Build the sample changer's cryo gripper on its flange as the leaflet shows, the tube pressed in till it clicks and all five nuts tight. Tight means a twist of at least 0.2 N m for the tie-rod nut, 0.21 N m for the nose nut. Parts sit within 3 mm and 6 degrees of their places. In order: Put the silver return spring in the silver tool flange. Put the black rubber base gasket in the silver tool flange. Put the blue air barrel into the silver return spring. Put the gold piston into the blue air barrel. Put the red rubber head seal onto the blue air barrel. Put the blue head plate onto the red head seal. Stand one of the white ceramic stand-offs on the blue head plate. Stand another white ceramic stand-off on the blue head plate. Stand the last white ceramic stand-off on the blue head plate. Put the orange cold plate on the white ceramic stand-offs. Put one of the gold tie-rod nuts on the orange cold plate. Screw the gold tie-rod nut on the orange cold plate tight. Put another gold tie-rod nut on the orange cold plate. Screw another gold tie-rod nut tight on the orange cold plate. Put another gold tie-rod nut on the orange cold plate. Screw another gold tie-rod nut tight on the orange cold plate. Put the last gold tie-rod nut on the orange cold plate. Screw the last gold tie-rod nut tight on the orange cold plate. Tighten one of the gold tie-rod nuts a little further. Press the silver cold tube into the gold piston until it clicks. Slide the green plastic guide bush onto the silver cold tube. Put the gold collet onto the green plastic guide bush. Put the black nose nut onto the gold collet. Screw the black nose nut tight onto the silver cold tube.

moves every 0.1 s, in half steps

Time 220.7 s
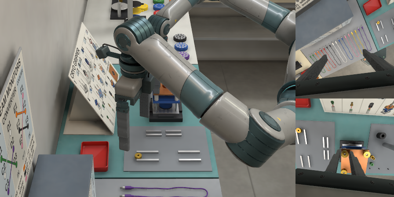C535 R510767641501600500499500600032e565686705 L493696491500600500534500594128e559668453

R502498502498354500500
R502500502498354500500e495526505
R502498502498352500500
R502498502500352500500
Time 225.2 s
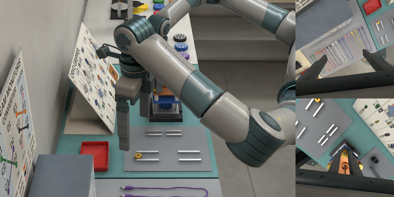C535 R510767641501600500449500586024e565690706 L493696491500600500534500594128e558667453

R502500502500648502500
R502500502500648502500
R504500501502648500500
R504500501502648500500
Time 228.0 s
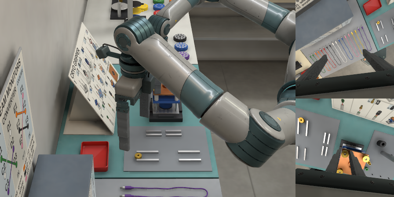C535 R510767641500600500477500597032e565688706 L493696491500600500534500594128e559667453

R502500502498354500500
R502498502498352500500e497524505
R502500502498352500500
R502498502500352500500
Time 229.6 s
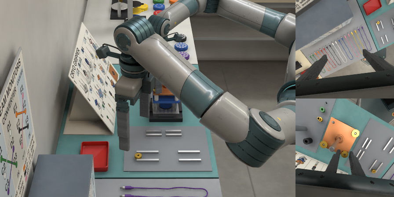C535 R510767641501600500541500409032e563701708 L493696491500600500534500594128e559667453

R502498502500444500500
hold
hold
hold
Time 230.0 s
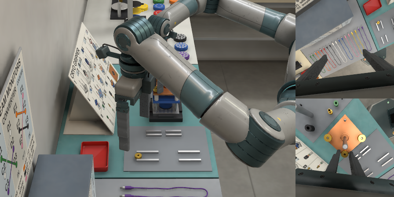C535 R510767641501600500562500421032e563701708 L493696491500600500534500594128e559667453

hold
R502500502500500500480
hold
hold
hold
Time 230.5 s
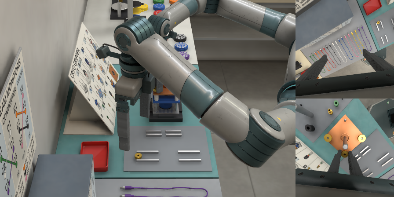C535 R510767641501600500562500421024e563701708 L493696491500600500534500594128e559667453

R502500502500516500500
R502500502500546500500
R502500502500582500500
R502500502500614500500
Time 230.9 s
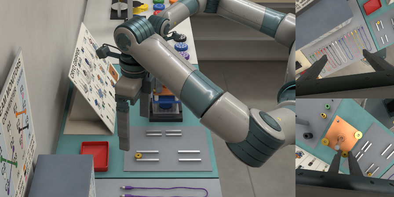C535 R510767641501600500544500410024e563701708 L493696491500600500534500594128e558667453

R502500502500634500500
R502500502500642500500e499482494
R502500502500646500500
R502500502502646500500
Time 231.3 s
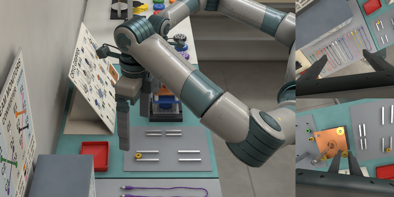C535 R510767641501600500460500409024e564699708 L493696491500600500534500594128e558667453

R502500502502648500500
R502500502502648500500
R502500502502648500500
R502500502502648500500
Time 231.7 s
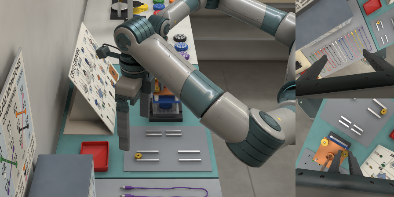C535 R510767641501600500405500469024e564696707 L493696491500600500534500594128e558667453

R502500502500648500500e501478494
R502500502500648500500
R502500502500646500500
R502500502502646500500
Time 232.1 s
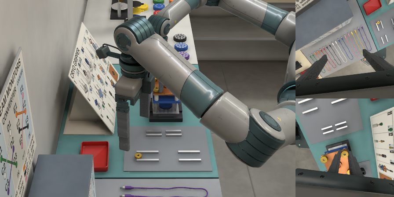C535 R510767641500600499408500540024e564693707 L493696491500600500534500594128e558667453

R502500502502646500500
R502500502502648500500
R502500502500648500500e500474490
R502500502500648502500
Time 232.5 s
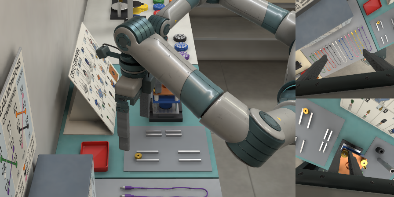C535 R510767641500600500478500598024e565689706 L493696491500600500534500594128e558667453

R502500502500648502500
R502500502502648500500
R502500502502648500500
R502500502502648500500e498472482
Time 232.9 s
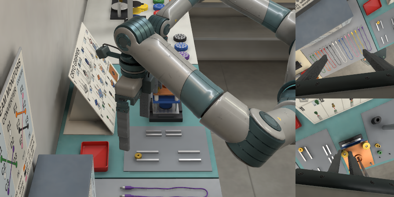C535 R510767641500600500558500582024e565685705 L493696491500600500534500594128e558667453

R502500502502646500500
R502500502502646500500
R504500501502646500500
R504500501502648500500e501464477
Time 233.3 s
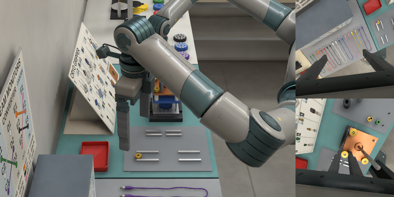C535 R510767641500600500599500512024e566680703 L493696491500600500534500594128e558667453

R504500501502624500500
R502500502500578500500
R502500502500536500500
hold
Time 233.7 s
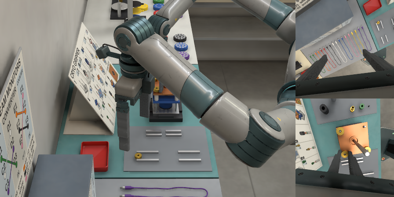C535 R510767641500600500595500469024e567675700 L493696491500600500534500594128e558667453

hold
hold
R502500502500468500510
R502500502500436500508
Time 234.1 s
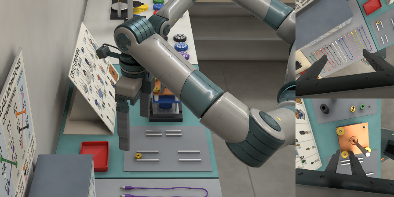C535 R510767641500600500597500475034e566675701 L493696491500600500534500594128e558667453

R502498500500398500500
R502498500500374500500
R502498500500360500500
R502498502500356500500
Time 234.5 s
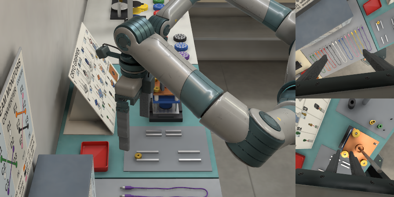C535 R510767641500600501590499543032e566680703 L493696491500600500534500594128e558667453

R503498503500354500500e494532511
R502498502498354500500
R502498502498352500500
R502500500498352500500
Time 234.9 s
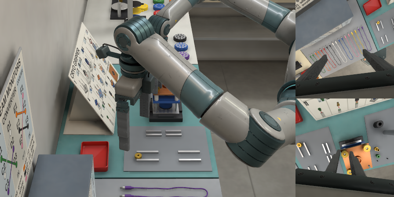C535 R510767641500600500539500592032e565685705 L493696491500600500534500594128e559667453

R502498502500352500500e495528505
R502498502500354500500
R504498501500354500500
R502498500498352500500
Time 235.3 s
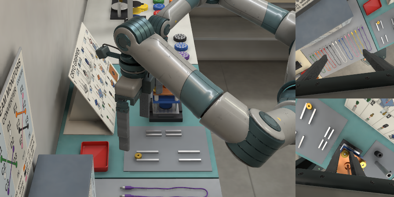C535 R510767641500600500449500586032e565690706 L493696491500600500534500594128e559667453

R502498502498352500500e494524501
R502500502500352500500
R502498502500354500500
R504498501500354500500
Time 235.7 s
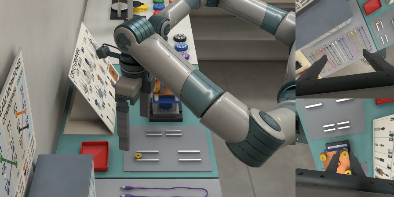C535 R510767641500600500402500519032e564693707 L493696491500600500534500594128e559667453

R502498502500354500500
R502498502500352500500e496520501
R502500502500352500500
R502500500500352500500
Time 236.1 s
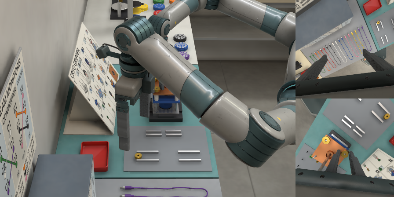C535 R510767641500600500420500440032e564697708 L493696491500600500534500594128e559667453

R502498500500352500500
R502498502500352500500
R504498501500354498500e495514497
R502498502500354500500
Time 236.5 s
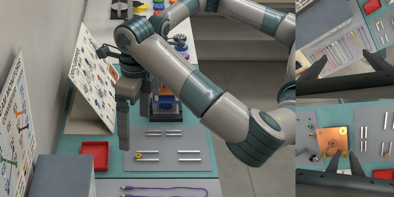C535 R510767641501600500490500400032e563700708 L493696491500600500534500594128e559667453

R502498502500354500500
R502498502500360500500
R502498502500398500500
hold
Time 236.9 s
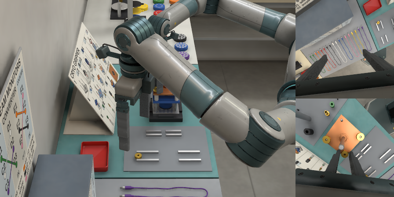C535 R510767641501600500558500418032e563702708 L493696491500600500534500594128e559667453

R502500502500478500500
hold
hold
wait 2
R504498499500500500480
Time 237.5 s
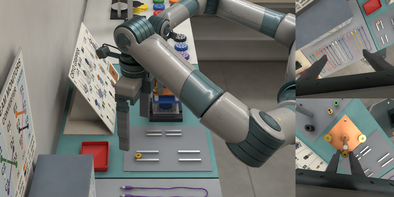C535 R510767642501600500562500421032e563703708 L493696491500600500534500594128e559667453

hold
hold
hold
R502498502500518500500
R502498502500546500500
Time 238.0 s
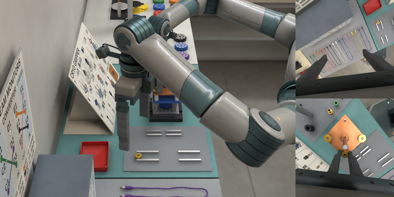C535 R510767641501600500562500421025e563703708 L493696491500600500534500594128e559667453

R502498502500582500500e499488496
R502498502500612500500
R502498502500634500500
R502498502500642500500
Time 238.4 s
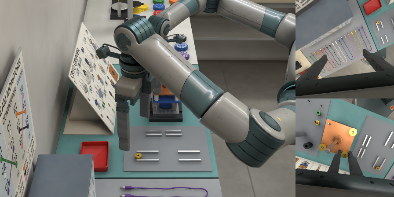C535 R510767641501600500520500402025e563701708 L493696491500600500534500594128e559667453

R502498502500646500500
R502498502502646500500e499484494
R502498502502648500500
R502498502502648500500
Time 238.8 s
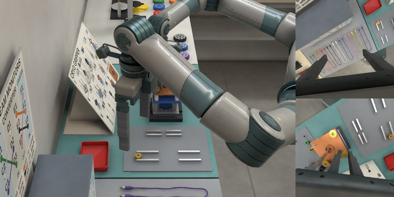C535 R510767641501600499433500425025e564698708 L493696491500600500534500594128e559667453

R502498502502648500500
R502498502502648500500e498478490
R502498502502648500500
R502498502502648500500
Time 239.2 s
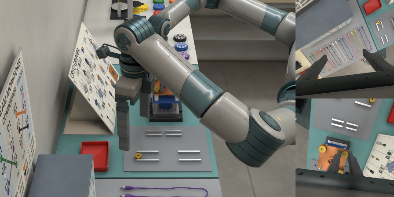C535 R510767641500600500400500500025e564695707 L493696491500600500534500594128e558667453

R502498502500648500500
R502498502500648500500
R502498502500646500500e500476492
R504498501500646500500
